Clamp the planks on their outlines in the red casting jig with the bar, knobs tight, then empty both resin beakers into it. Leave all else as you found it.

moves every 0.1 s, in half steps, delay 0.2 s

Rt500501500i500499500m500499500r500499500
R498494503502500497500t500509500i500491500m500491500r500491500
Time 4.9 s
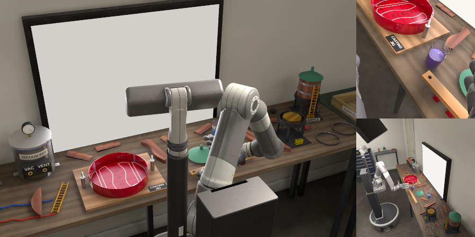C531 R532758609414541530525484595152t500408676i530590678m500590678r470590678e550654540

R496486507504498493500t500512500i500488500m500488500r500488500
R493474512508498486500t500511499i500489499m500489499r500489499
R492462518512498479500t500503500i500502500m500502500r500502500
R489454524515496474500t500506502i500498501m500498501r500498501
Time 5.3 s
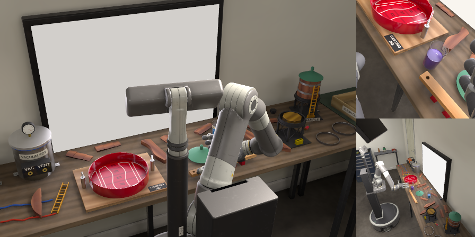C531 R532755610416545530523479595137t500418676i530578678m500578678r470578678e547652537

R487448527517494471500t500499500i500497500m500497500r500497500
R486446529517492471500t500502499i500496499m500496499r500496499
R486446529515492470500t500502498i500498499m500498499r500498499
R486446529516492468500t500509501i500497501m500497501r500497501
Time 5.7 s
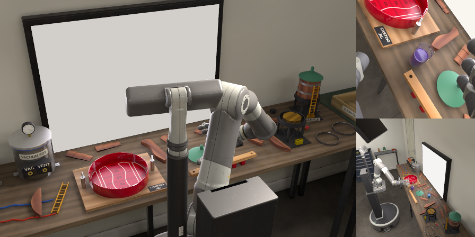C531 R529743617427560533511462592132t500421677i530576678m500576678r470576678e538646526

R484444528516492468500t500520503i500491502m500491502r500491502
R485446526514490469500t500502501i500497501m500497501r500497501
R487448527511490469500t500506501i500495500m500495500r500495500
R487452527507490467500t500490498i500505499m500505499r500505499
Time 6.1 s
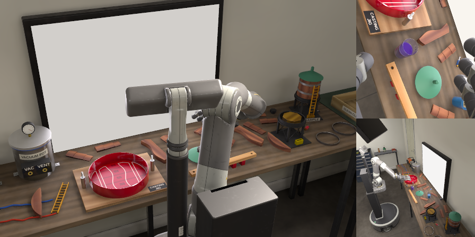C531 R526733622439571535496453588115t500433678i530571680m500571680r470571680e532643516

R486454524506490466500t500492498
R486456524503490467500i500505499m500505499r500505499
R487458522499490465500
R487460522498490464500
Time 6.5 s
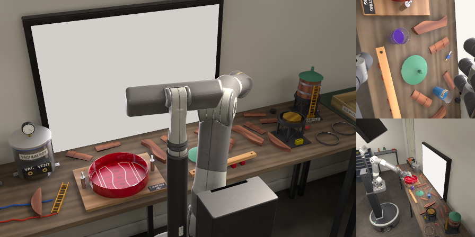C531 R524723628455583534478453585127t500424677i530575679m500575679r470575679e529642512

R487460522498490467500
R487462522496490467500
R489462524496488467500
R486462524494488466500
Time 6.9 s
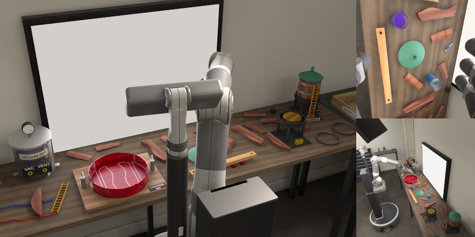C531 R522714633476592529460463584129t500423676i530575678m500575678r470575678e527643515

R487462522494488466500
R487462522494488466500
R488462521492488465500
R488464521493490468500
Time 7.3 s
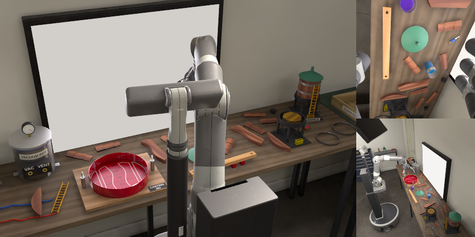C531 R519704638500597523443481580129t500422676i530575678m500575678r470575678e525644523

R488468521493490473500
R491474516492492477500
R494484510496494484500
R497490505496496491500
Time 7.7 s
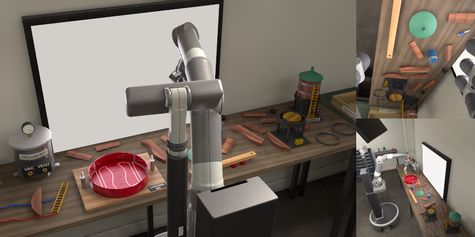C531 R517698642516597518436496577129t500422676i530575678m500575678r470575678e521648533

hold
hold
R500502500
Rt500502500
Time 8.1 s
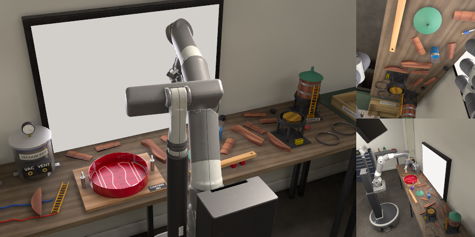C531 R517697642520597517435500576130t500422676i530575678m500575678r470575678e520649535

R498500499501500503500t500506500i500491500m500491500r500491500
R495500493500498507500i500490500m500490500r500490500
R492498486500498516500i500496500m500496500r500496500
R488498481499496522500i500496500m500496500r500496500
R485500478497496529500i500498500m500498500r500498500
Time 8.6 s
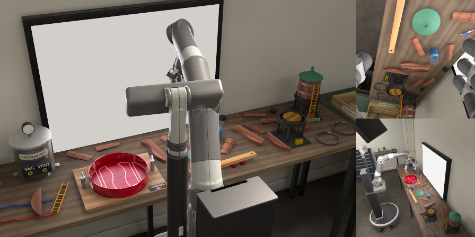C531 R516697641516597517434497575117t500427676i530568678m500568678r470568678e521648533

R483502474497496533500t500502500
R481500473498494536500t500504500
R479500472497494537500t500503500i500498500m500498500r500498500
R479500472496494535500t500509500i500495500m500495500r500495500
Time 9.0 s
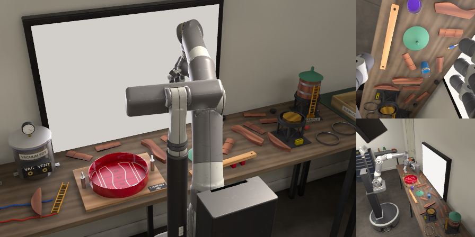C531 R512697636494598516434484573114t500429676i530566678m500566678r470566678e525646527

R479500472496494535500t500502500i500499500m500499500r500499500
R478500471498494536500i500501500m500501500r500501500
R480502470498494536500
R480502470497496537500
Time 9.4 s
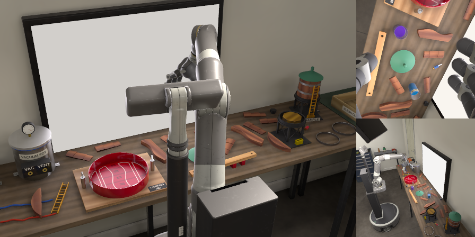C531 R506697630467593513437468570106t500434676i530563678m500563678r470563678e527644522

R479504472495496536500
R478502471494494534500
R474502469493492533500
R473504466490492533500
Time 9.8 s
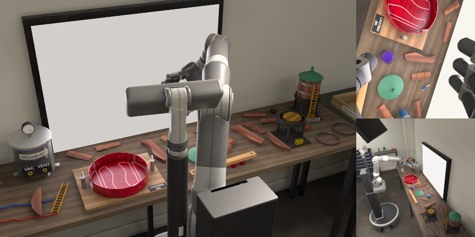C531 R501697623443581510445453569109t500433676i530565678m500565678r470565678e529643518

R472504465485490533500
R470504464485490530500
R467504465486490531500
R466504462485488533500
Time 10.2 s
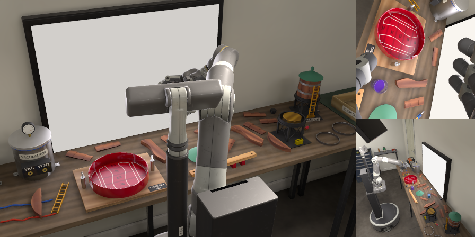C531 R495698616424565500453446570109t500433676i530565678m500565678r470565678e530643519

R466504462484488532500
R470504464486490529500
R473504466488492525500
R478502474490494522500
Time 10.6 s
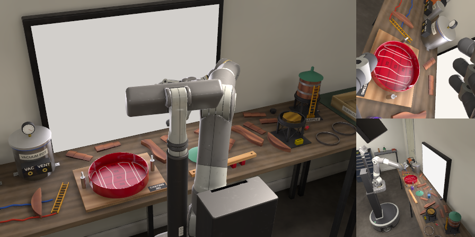C531 R487698607411545487461443572109t500433676i530565678m500565678r470565678e531644521

R482502483493496517500
R490502490495496509500
R496500495498498503500
hold
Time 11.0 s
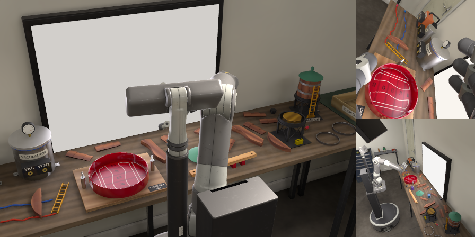C531 R482698602406530481467442575109t500433676i530565678m500565678r470565678e531644523

hold
hold
B500500502
B502500507
B503500514
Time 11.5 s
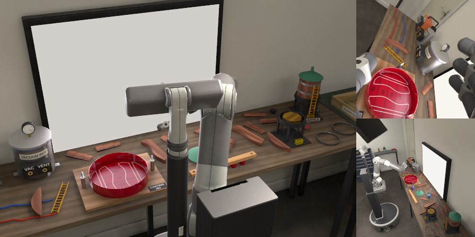C531 R482698602406530481467442575109t500433676i530565678m500565678r470565678e531645523

B505500521
R498500499 B506500527
B508500533
R498500499 B509500539
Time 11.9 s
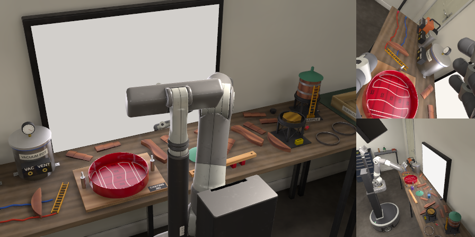C531 R476698601407530477463442573109t500433676i530565678m500565678r470565678e528645525

B511500546
B512501551
B513501557
R498500499 B514501561
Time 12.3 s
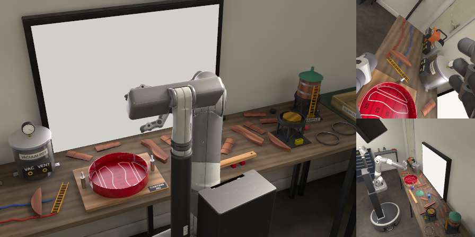C531 R459698596411530465454442568109t500433676i530565678m500565678r470565678e520644528

B515501564
B516501569
B517501573
R498500499500498500500 B518501576
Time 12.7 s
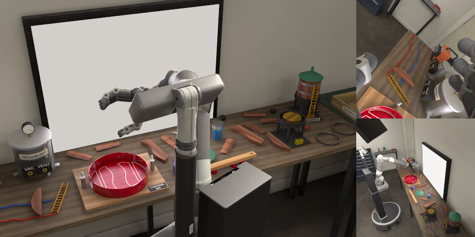C531 R433698584421530447441442556109t500433676i530565678m500565678r470565678e509644530

B518501579
B519502581
B519502582
B519502581
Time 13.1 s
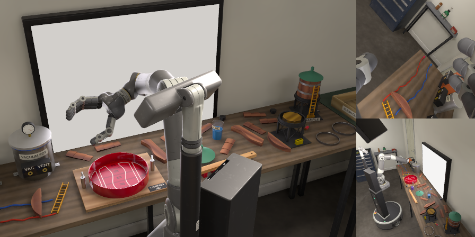C531 R411698568434530431430442542109t500433676i530565678m500565678r470565678e494645531

B519502582
B520502583
B519502582
B519502580
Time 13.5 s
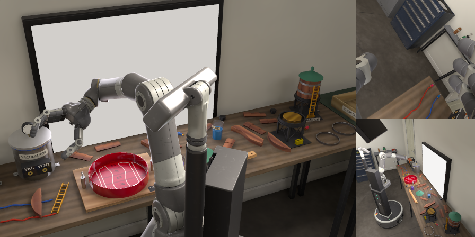C531 R387698538457530415421442520109t500433676i530565678m500565678r470565678e479645528

B518502579
B518502576
B517502573
R502500501 B517502570
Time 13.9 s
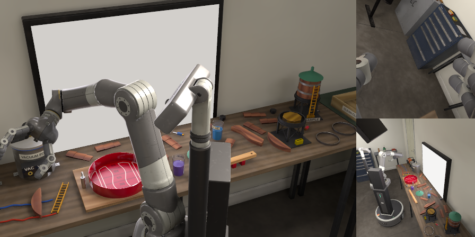C531 R375698512476530407418442503109t500433676i530565678m500565678r470565678e466645521

B515501566
B514501562
B513501558
B513501554
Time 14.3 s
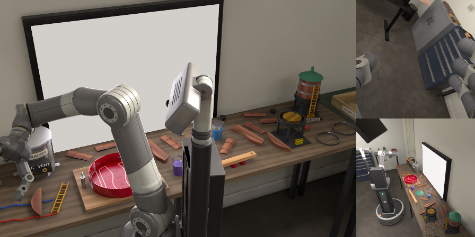C531 R369698482498530404420442483109t500433676i530565678m500565678r470565678e456645512

B511501548
B509501542
B508501536
R499500502500502500500 B507501530
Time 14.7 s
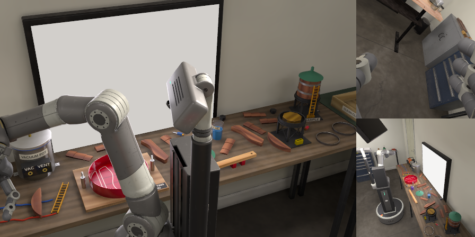C531 R369698464511530405423443473109t500433676i530565678m500565678r470565678e451645505

R499500502 B505501524
B504501518
R501498503 B502501511
hold
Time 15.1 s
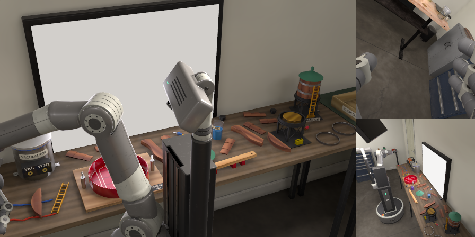C531 R370698453519530406425443467109t500433676i530565678m500565678r470565678e449644501

hold
hold
hold
R496506511505502496500t500505500i500495500m500495500r500495500 B500500500
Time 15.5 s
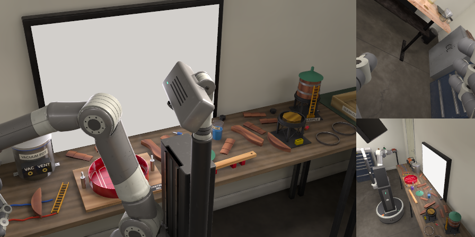C531 R370698452520530407426442466109t500433676i530565678m500565678r470565678e448645501

R491512527508506493500t500512500i500488500m500488500r500488500
R486520545515510490500
R482528559521512484500i500488500m500488500r500488500
R479532569524516482500t500505500i500490500m500490500r500490500
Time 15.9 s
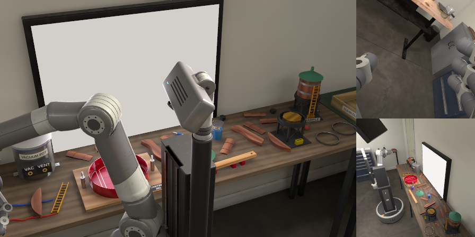C531 R369700455518533407422447466096t500439676i530558678m500558678r470558678e448645502

R477536575526520483500t500504500i500495500m500495500r500495500
R483536578526520483500t500506500i500495500m500495500r500495500
R486534580526522483500t500508500
R487534583525524485500t500504499i500494499m500494499r500494499
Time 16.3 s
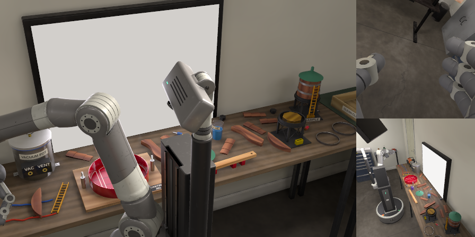C531 R364708471512548413412464469080t500445676i530548678m500548678r470548678e446645504

R491536583525524485500i500499500m500499500r500499500
R496536583525524485500t500506499i500497500m500497500r500497500
R497536581524524486500t500502500i500501500m500501500r500501500
R502536580524526486500i500501500m500501500r500501500
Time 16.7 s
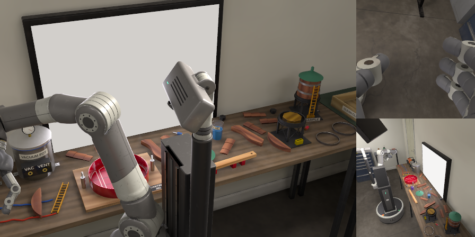C531 R362716490504562422404481480071t500450676i530544678m500544678r470544678e446646506

R507536580523528488500
R508536581523528488500
R511534580522530490500
R510536578521530491500
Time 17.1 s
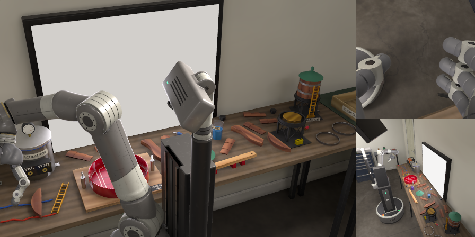C531 R362725510495576435400495501069t500452676i530545678m500545678r470545678e447645507

R511534576521530491500
R510534575521530491500
R508536574520532493500
R507536571519532495500
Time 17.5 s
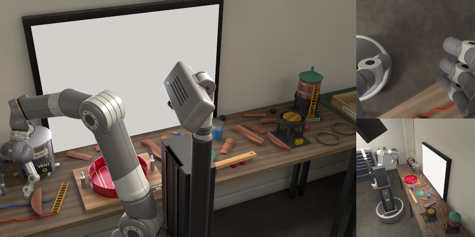C531 R364732526488584448402500521069t500452676i530545678m500545678r470545678e449645507

R507534571520532498500
R507534571520534498500
R506534570520534498500
R501534570519532499500
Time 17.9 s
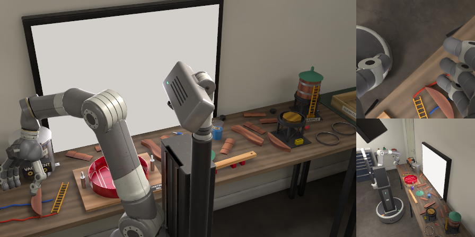C531 R366740542481591464410499544070t500452676i530545678m500545678r470545678e451644507

R498536571520532502500
R498536571519534504500
R498534568519534504500
R497534570520534505500
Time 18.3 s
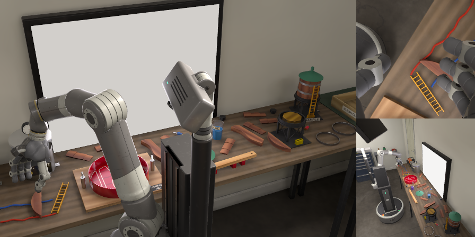C531 R366748559474595482424491565070t500452676i530545678m500545678r470545678e450645508

R497536570519534507500
R497536570518532508500
R497536570517532507500
R497534565517532507500
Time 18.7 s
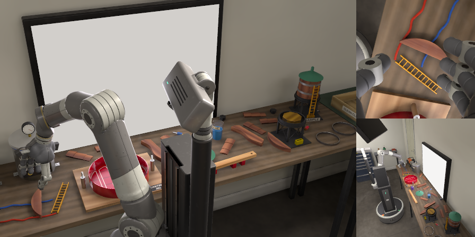C531 R366756575468595502444479580070t500452676i530545678m500545678r470545678e447646509

R496528555516528509500
R498522543512520507500
R499516530506518506500
R498508515491542511500
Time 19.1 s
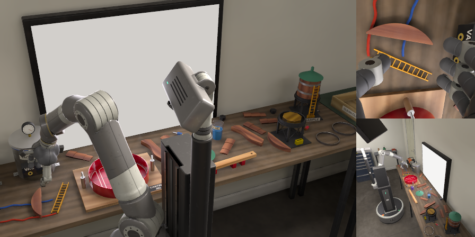C531 R365763590466592521465467588070t500452676i530545678m500545678r470545678e442647511

R498502503478568517500
R499500497472578521500
R499500497469580521500
R500500500469580521500
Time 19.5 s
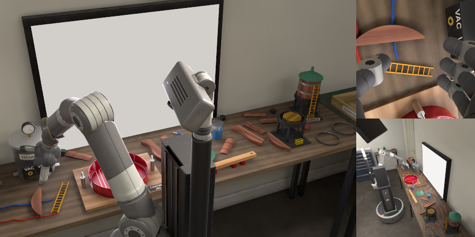C531 R365764592465591524502475597070t500452676i530545678m500545678r470545678e439648509

R500500500469580521500
R500500500469580521500
R500500500469580521500
R500500500470580520500
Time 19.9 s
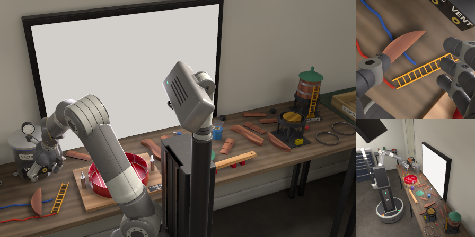C531 R365764592465591524567506574070t500452676i530545678m500545678r470545678e436649506

R500500500471574518500
R498500499481546512500
hold
hold
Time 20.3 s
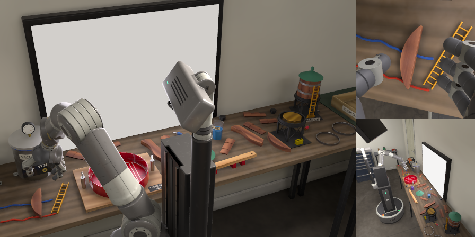C531 R365764592465591524591527532070t500452676i530545678m500545678r470545678e432651503

R497508498499498495500t500504500i500496500m500496500r500496500
R491518495496500491500t500505500i500495500m500495500r500495500
R482530492493500484500
R478538490489498480500t500505500i500495500m500495500r500495500
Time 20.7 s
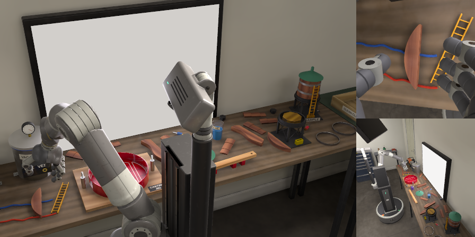C531 R364765591467592522592526529067t500453676i530544678m500544678r470544678e429652502

R475548488486498473500t500502500i500499500m500499500r500499500
R471554486485498470500t500507499i500497500m500497500r500497500
R470554485484498472500t500502500i500499500m500499500r500499500
R473552487485500475500t500507499i500496500m500496500r500496500
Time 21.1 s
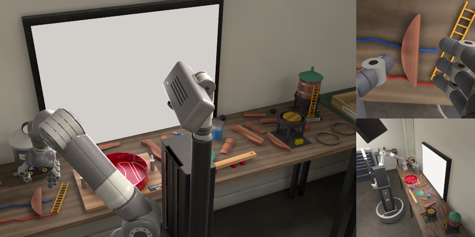C531 R360775589483598514595512528059t500458676i530540678m500540678r470540678e412663503

R482548492489500480500t500499500i500499500m500499500r500499500
R485542494490498485500
R491534495495498493500
R497532498498500496500
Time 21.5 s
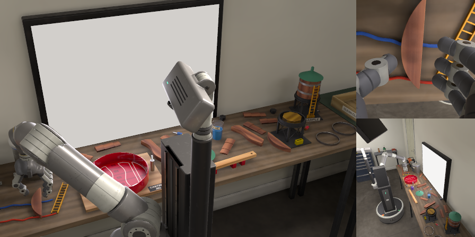C531 R355786586501600503596498528052t500462675i530537678m500537678r470537678e400676508

R498528499
R499528502
R502524501
R501522498
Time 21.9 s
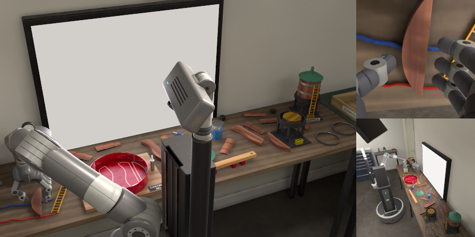C531 R354793586505600501596495528054t500460675i530538678m500538678r470538678e397680509

R500516500
R500512500
hold
hold
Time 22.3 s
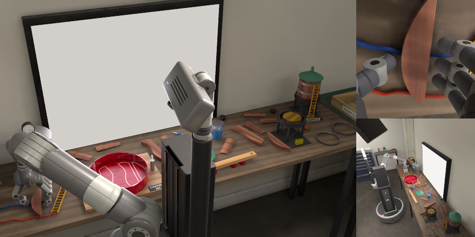C531 R354798586504600501596495528054t500460675i530538678m500538678r470538678e395682510

hold
Rt500508500i500492500m500492500r500492500
Rt500511500i500488500m500488500r500488500
Rt500511500i500488500m500488500r500488500
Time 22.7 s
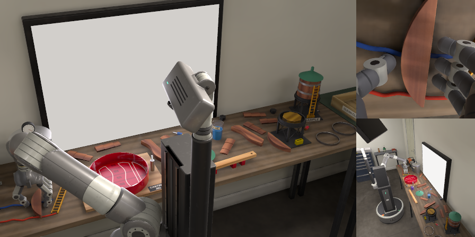C531 R354798586504600501596495528053t500461675i530537678m500537678r470537678e396682510

Rt500501500i500499500m500499500r500499500
Rt500504499i500499499m500499499r500499499
Rt500510497i500497498m500497498r500497498
Rt500513496i500494498m500494498r500494498
Rm500494499r500494499
Rt500512497i500493499m500493499r500493499
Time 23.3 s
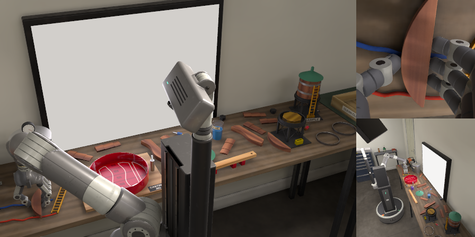C531 R354798586504600501596495528036t500469675i530528677m500528677r470528677e396682510

Rt500511497
hold
hold
R500492500
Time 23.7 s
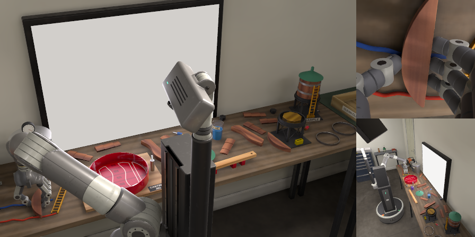C531 R354798586504600501596495528035t500469675i530528678m500528678r470528678e396682510

R500480500
R501464498
R501452498
R501442498501498503500
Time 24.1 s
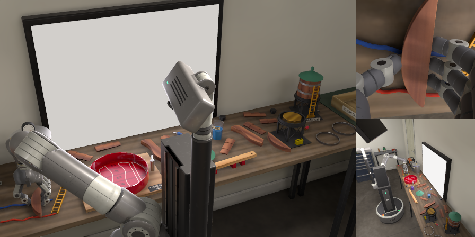C531 R354792585504600502596496528035t500469675i530528678m500528678r470528678e397680509

R504438498503496506500
R508442493505492512500
R511452488506488517500
R515466486509484521500
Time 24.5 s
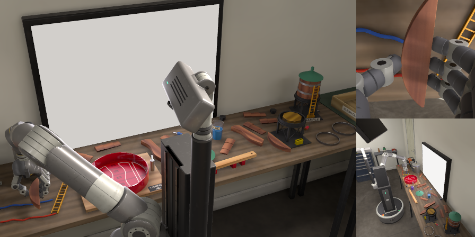C531 R355781585499600504595500531035t500469675i530528678m500528678r470528678e404671506

R516476484512482523500
R517480482514480524500
R517480482515480525500
R518480481515480522500
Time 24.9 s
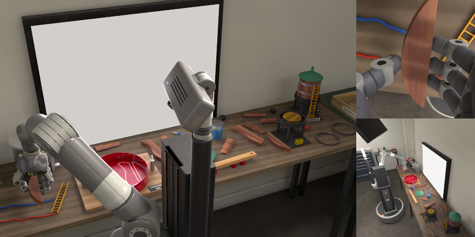C531 R357775581480597511588513545035t500469675i530528678m500528678r470528678e418658502

R519480479512478519500
R520476477510474510500
R523472476509472505500
R523472476504470500500
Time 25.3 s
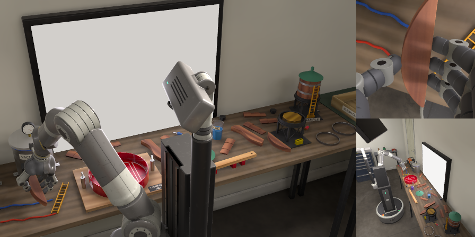C531 R361770577465592515577519561035t500469675i530528678m500528678r470528678e435649502

R522474478501472498500
R514480483501478498500
R510486487504480498500
R504492493516454493500
